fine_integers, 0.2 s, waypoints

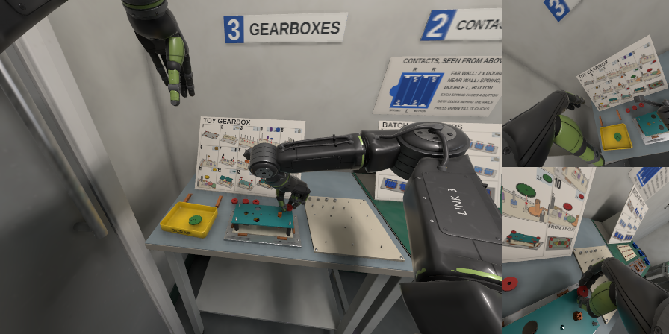R 444 -329 59, -2 -2 -100, 11 -99 1, 16, tips 13 31 124, 24 61 124, 6 63 125, -10 43 56, -22 42 51. L 523 -82 390, -1 0 -100, -94 34 1, 96, tips 15 12 123, 21 -106 124, 4 -106 125, -13 -107 121, -28 -104 102. Base. Camera 104 -41 445, 79 -37 -50, -42 -91 0
44421,-32931,5890,31209,1674,-315,1639,1323,3065,12382,2398,6125,12435,648,6283,12531,-1047,4311,5560,-2196,4168,5067,52300,-8230,39027,18052,-25586,-63,9600,1469,1220,12299,2140,-10620,12405,406,-10588,12549,-1276,-10727,12137,-2836,-10415,10238,0,0,0

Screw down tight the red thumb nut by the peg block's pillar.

44552,-32954,6036,31091,-2288,-309,139,1922,5208,11683,2235,5352,12190,591,4986,11974,-1065,4290,5556,-2152,4165,5059,52304,-8237,39023,18049,-25587,-63,9600,1481,1155,12337,2134,-10586,12423,411,-10606,12546,-1268,-10648,12141,-2793,-10340,10271,3,-2,-2
